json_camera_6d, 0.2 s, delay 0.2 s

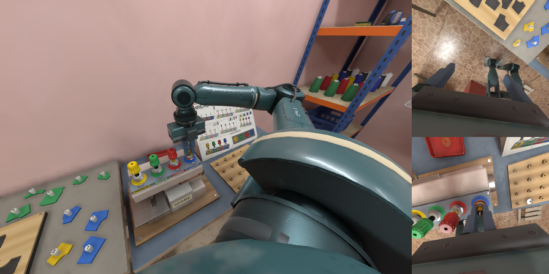R -60 50 493, 0 80 60, 86 -31 41, 13. L -436 277 11, 0 80 60, 63 -47 62, 110. Base. Head -51 37. Camera 1340, 0 -80 -60
{"right": {"position": [-0.060, 0.050, 0.493], "rotation": [-0.512, -0.512, 0.690, 0.859, -0.308, 0.408], "gripper": 0.013}, "left": {"position": [-0.436, 0.277, 0.011], "rotation": [-0.777, -0.380, 0.502, 0.629, -0.468, 0.620], "gripper": 0.110}, "base": [0.000, 0.000, 0.000], "head": [-0.890, 0.647]}

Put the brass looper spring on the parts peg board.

{"right": {"position": [-0.060, 0.041, 0.485], "rotation": [-0.512, -0.513, 0.690, 0.859, -0.309, 0.408], "gripper": 0.009}, "left": {"position": [-0.436, 0.277, 0.011], "rotation": [-0.777, -0.380, 0.502, 0.629, -0.468, 0.620], "gripper": 0.110}, "base": [0.000, 0.000, 0.000], "head": [-0.888, 0.647]}
